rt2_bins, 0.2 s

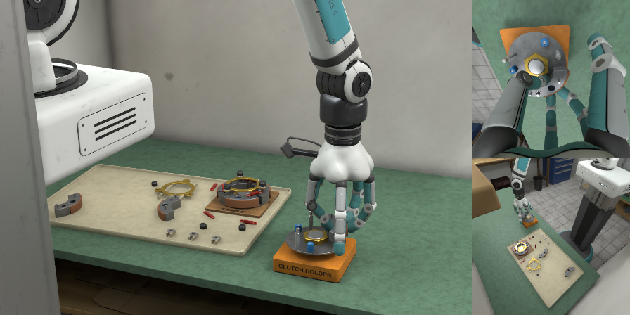R 554 -185 71, 0 0 -100, 66 -75 0, 21, tips 0 -19 146, 89 -29 146, 11 14 146, -11 15 146, -89 -29 145. Base. Camera -559 -677 667, 79 49 -37, 52 -85 -2

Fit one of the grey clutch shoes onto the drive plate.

0 128 128 128 128 128 128 246 128 128 127 128 128 128 129 128 127 127 128 128 128 128 128 128 128 128
